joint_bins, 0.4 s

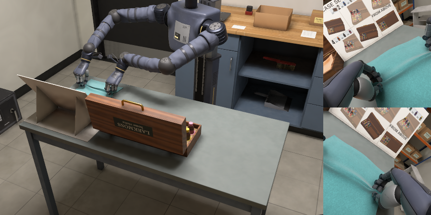R joints 77 59 -99 82 -97 31 -172, 617 -344 820, 0 4 -100, 95 32 2, 3, tips 16 41 122, 23 59 125, 6 59 124, -10 43 56, -22 42 51. L joints 68 -9 -93 72 29 -84 110, 546 -162 820, 9 -16 -98, -94 -33 -3, 2, tips 17 -42 122, 24 -59 125, 6 -59 124, -10 -43 56, -22 -42 51. Torso joints 671. Base. Camera 1451 1393 1885, -53 -64 -56, -76 65 -1

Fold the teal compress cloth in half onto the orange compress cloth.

132 130 130 132 128 134 129 0 128 128 128 128 127 128 128 128 128 128 128 128 128 128 128 132 130 132 134 130 123 126 0 128 128 128 128 129 128 128 128 128 128 128 128 128 128 128 128 128 128 128
